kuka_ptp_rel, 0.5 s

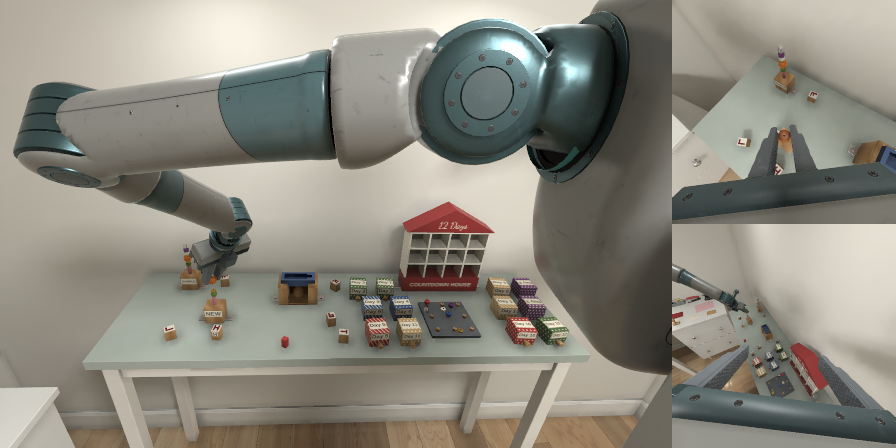R joints 68 32 -35 123 -92 87 18, 541 -32 598, 23 72 -65, 91 -40 -13, 128. L joints -8 84 -32 102 31 -50 -81, 431 724 140, 32 43 -84, 81 -59 0, 22. Torso joints 922. Base. Camera -265 318 662, 90 11 -43, 13 -99 4

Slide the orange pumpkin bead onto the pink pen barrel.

L: PTP_REL {A1 -2.00, A2 -2.27, A3 2.67, A4 -1.48, A5 -1.17, A6 0.25, A7 -1.25}
L: GRIP(20.8)
